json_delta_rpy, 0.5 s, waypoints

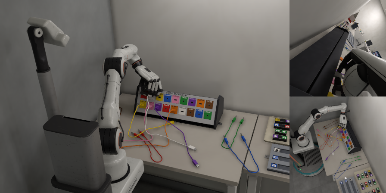R 661 44 123, -30 -1 -95, -3 -100 2, 5, tips 22 49 154, 25 87 157, 9 64 89, -14 62 80, -31 59 73. Base. Camera -1021 -693 1178, 79 36 -50, 38 -92 -7

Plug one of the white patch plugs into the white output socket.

{"arm": {"position": {"x": -4.9, "y": 0.9, "z": 27.0}, "rotation": {"roll": 0.1, "pitch": 0.3, "yaw": 0.2}, "grip": 0.12, "thumb": {"thumb_x": 1.0, "thumb_y": -8.8, "thumb_z": 0.0}, "index": {"index_x": -1.2, "index_y": 7.7, "index_z": -0.7}, "middle": {"middle_x": 0.0, "middle_y": -1.5, "middle_z": 8.0}, "ring": {"ring_x": 0.0, "ring_y": -2.5, "ring_z": 4.0}, "little": {"little_x": 1.0, "little_y": -2.5, "little_z": 4.0}}, "base": {"forward": 0.2, "left": 0.1, "turn_left": 0.0}}
